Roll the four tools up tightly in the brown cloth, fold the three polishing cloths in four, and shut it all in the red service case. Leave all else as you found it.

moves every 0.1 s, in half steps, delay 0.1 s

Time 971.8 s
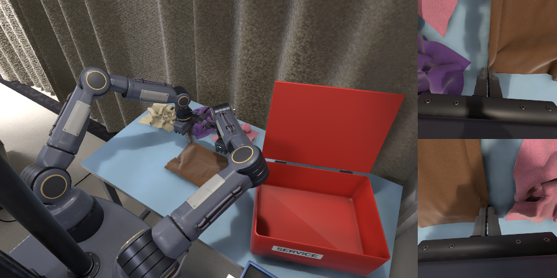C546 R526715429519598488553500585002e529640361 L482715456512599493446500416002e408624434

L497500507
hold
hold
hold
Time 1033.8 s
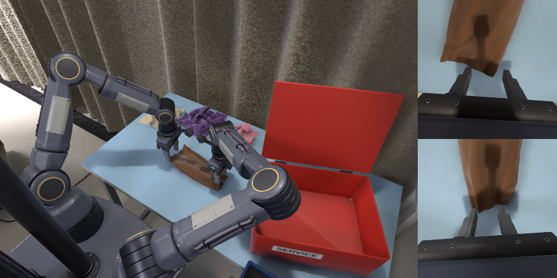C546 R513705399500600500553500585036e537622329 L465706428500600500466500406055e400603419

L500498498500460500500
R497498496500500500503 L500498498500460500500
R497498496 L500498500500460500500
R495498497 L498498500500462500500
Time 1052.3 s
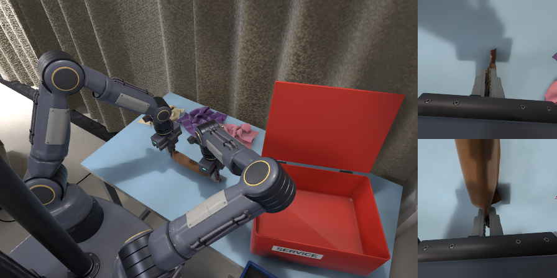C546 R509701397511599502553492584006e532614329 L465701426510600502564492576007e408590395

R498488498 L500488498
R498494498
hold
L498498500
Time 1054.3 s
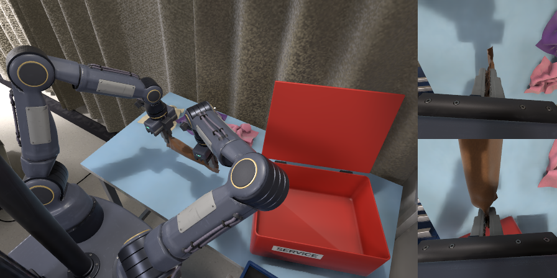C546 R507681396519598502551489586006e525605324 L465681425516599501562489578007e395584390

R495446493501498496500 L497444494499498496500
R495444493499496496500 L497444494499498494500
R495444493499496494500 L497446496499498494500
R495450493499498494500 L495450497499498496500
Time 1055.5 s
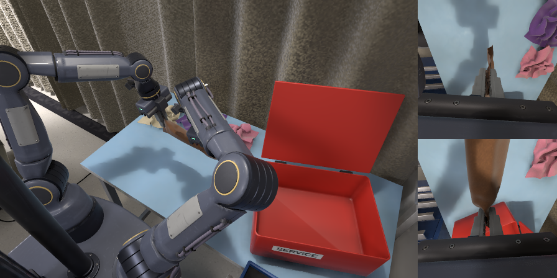C546 R506660393525597502546486587006e518597319 L464660423522598501559486580006e385582386

hold
hold
B500500499
B501499497
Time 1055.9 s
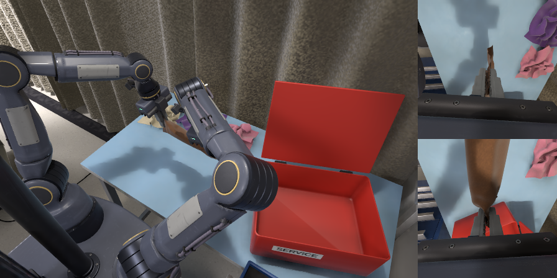C546 R506660393525597502546486587006e518597319 L464660423522598501559486580006e385582386

B501499496
B502499496
B502499495
B502498494
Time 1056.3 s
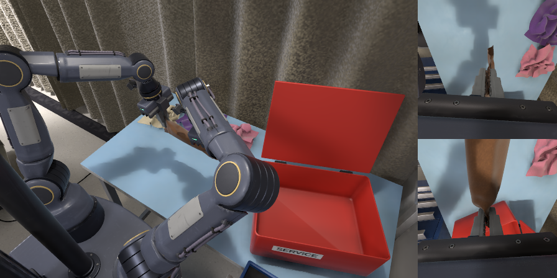C546 R507660393525597502547486587006e519597318 L466660423522598501560486579006e386582387

B502498494
B502498493
B503498492
B503497492
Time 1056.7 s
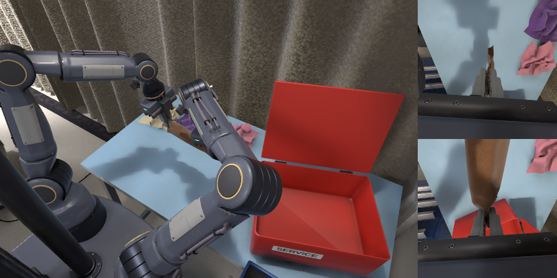C546 R509660391525597502549486586006e520597316 L469660422522598500561486578006e389582388

B503497492
B503497491
B503497491
B503497491
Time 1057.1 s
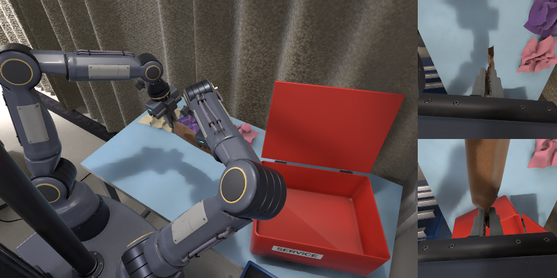C546 R513660389525597501551486585006e521597314 L473660421522598500563486576006e392582389

B503498491
B503498491
B503497491
B503497491
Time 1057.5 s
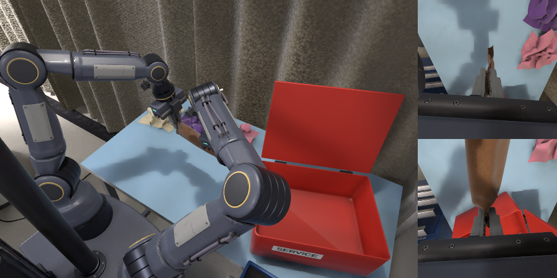C546 R515660387525597501553486584006e522597312 L476660421522598499565486575006e394582390

B503497491
B503498492
B503498493
B503498493
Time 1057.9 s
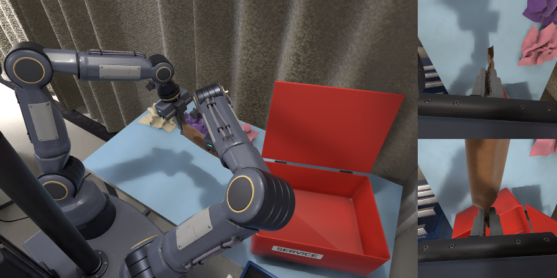C546 R519660385525597500555486582006e524597309 L481660419522598499567486573006e398582391

B502498493
B502498494
B501499495
B501499496
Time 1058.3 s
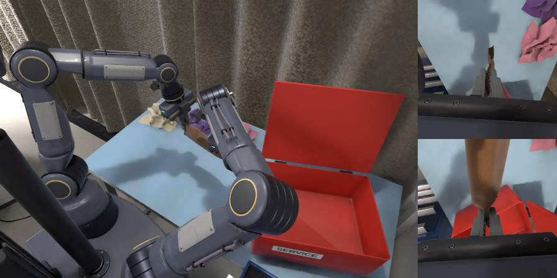C546 R521660384525597499557486581006e524597308 L483660419522598498568486572006e400582391

hold
B501499498
hold
hold
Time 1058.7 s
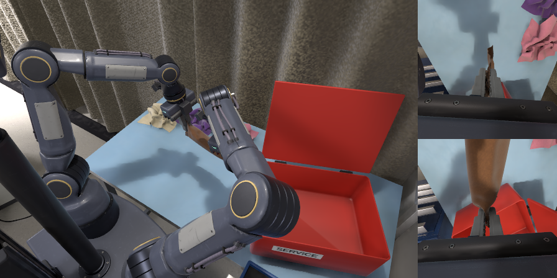C546 R522660383525597499557486581006e525597307 L485660418522598498569486571006e401582392

hold
hold
hold
hold
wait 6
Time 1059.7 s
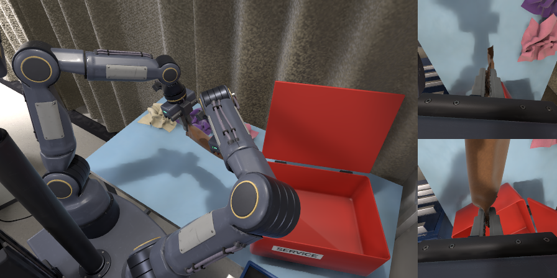C546 R522660383525597499557486581006e525597307 L485660418522598498569486571006e401582392

hold
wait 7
R503498495 L501498496
R509498492 L507498491
R518498489500498498500 L515498481500498498500
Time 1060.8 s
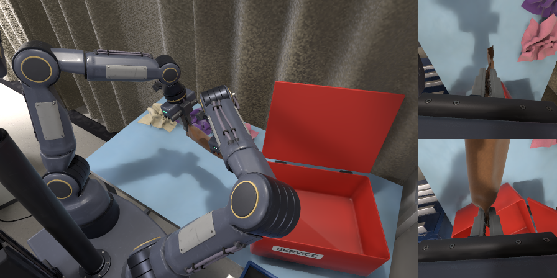C546 R523660383525597499557486581006e525597306 L485660418522598498569486571006e402582392

R526498483 L522498476499498496500
R535498478499498496500 L529498469499498496500
R544498474499498496500 L534498462499496496500
R550498473499496496500 L539498457499496496500
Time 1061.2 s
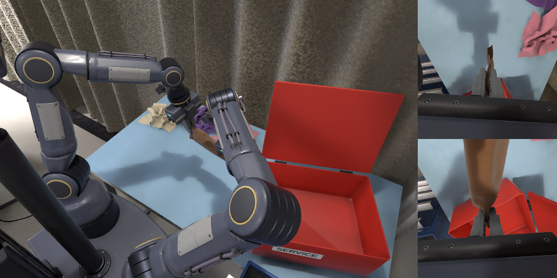C546 R529660379527596499556485582006e523596302 L490660413523597498567485573006e405582390

R554496470499496496500 L543498454497496494500
R552496471499496496500e494498468 L541498456497496494500
R552496471499496496500e495500470 L541496456499496494500
R554498470499496496500e493500473 L543498456499496494500
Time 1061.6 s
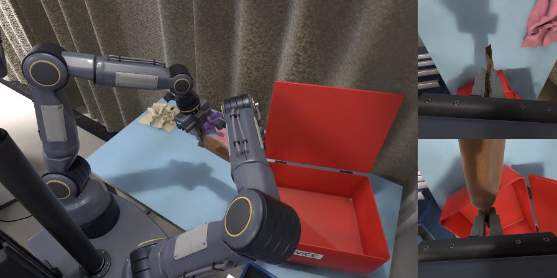C546 R540659373529596499553485583006e522596295 L499659404527596497564485575006e411582388

R551498469499496494500e492498475 L543498456
R550498471499496494500 L541498456497496496500
R552498471 L541496456497496494500
R554496472499496496500 L541498458499496494500
